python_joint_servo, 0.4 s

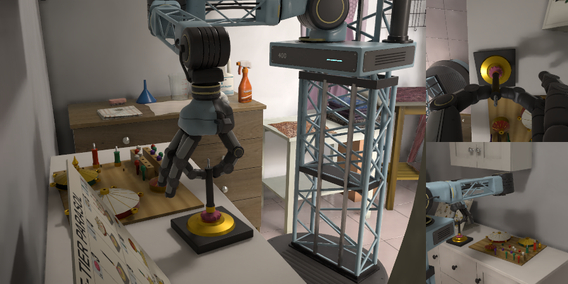R joints 29 89 81 102 -91 81 89, 696 218 937, 0 0 -100, 96 -28 0, 12, tips 0 -21 158, 30 94 177, 0 14 159, -30 95 176. Torso joints 646. Base. Camera 1204 898 1283, -58 -76 -30, -79 61 -2
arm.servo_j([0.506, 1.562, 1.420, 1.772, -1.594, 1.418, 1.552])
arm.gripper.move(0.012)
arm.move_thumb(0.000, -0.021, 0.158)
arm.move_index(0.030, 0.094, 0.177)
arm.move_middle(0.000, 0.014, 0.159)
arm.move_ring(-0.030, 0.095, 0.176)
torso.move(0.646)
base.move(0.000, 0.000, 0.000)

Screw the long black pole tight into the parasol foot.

arm.servo_j([0.510, 1.557, 1.426, 1.774, -1.585, 1.424, 2.220])
arm.gripper.move(0.000)
arm.move_thumb(0.000, -0.016, 0.155)
arm.move_middle(0.000, 0.005, 0.155)
torso.move(0.641)
